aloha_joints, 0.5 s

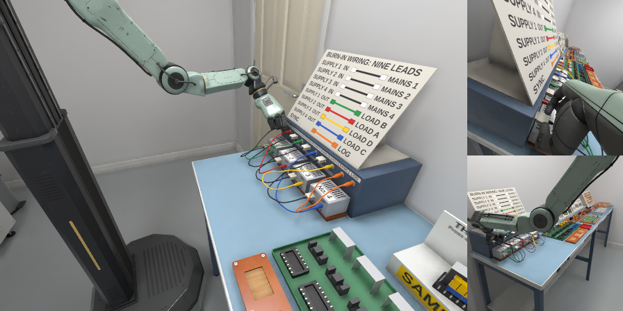R joints -6 30 59 -42 -83 112, 726 -81 112, 31 -6 -95, -12 -99 3, 8, tips 21 37 128, 24 74 131, 8 54 76, -14 51 67. Torso joints 830. Base. Camera 188 -832 547, 32 78 -53, 91 -40 -4
[-0.100, 0.524, 1.034, -0.730, -1.455, 1.949, 0.07, 0.021, 0.037, 0.128, 0.024, 0.074, 0.131, 0.008, 0.054, 0.076, -0.014, 0.051, 0.067, 0.830, 0.000, 0.000, 0.000]

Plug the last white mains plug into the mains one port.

[-0.102, 0.636, 0.837, -0.732, -1.469, 2.098, 0.00, 0.025, 0.059, 0.117, 0.029, 0.052, 0.117, 0.008, 0.054, 0.076, -0.014, 0.050, 0.068, 0.830, 0.000, 0.000, 0.000]
